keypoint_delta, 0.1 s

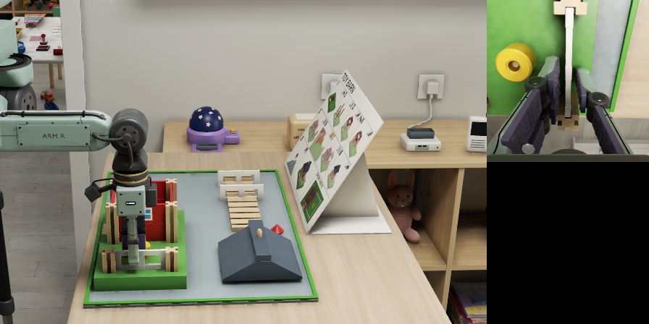R -197 740 1381, 0 100 -1, 9 -1 -100, 17. Base. Camera 815, 1 37 93, 100 -2 0

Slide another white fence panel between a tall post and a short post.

R501472501499500500499500500 B500500500
